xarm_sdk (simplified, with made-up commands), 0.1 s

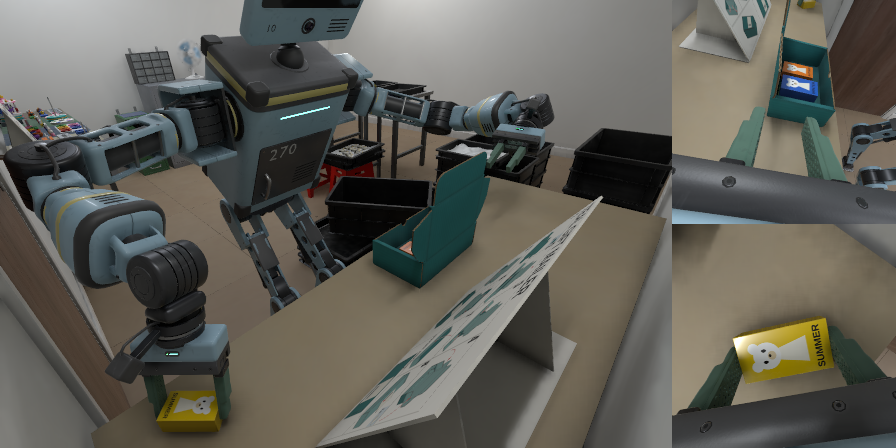R 529 -545 26, 17 -19 -97, -71 -70 1, 81. L 597 261 171, -1 -89 -46, -100 2 0, 38. Base. Camera 886 -575 478, -64 59 -50, 70 71 -5
right.set_servo_cartesian([529.3, -545.4, 26.3, 179.2, -14.8, -45.3])
right.set_gripper_position(622)
left.set_servo_cartesian([597.5, 261.2, 170.9, -179.5, -62.7, -91.3])
left.set_gripper_position(294)
base.move(0.0, 0.0, 0.0)

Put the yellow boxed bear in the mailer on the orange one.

right.set_servo_cartesian([531.0, -530.5, 92.1, 179.4, -15.0, -44.4])
right.set_gripper_position(592)
left.set_servo_cartesian([597.2, 261.4, 171.1, -179.3, -62.7, -91.5])
base.move(0.1, -0.1, 0.0)
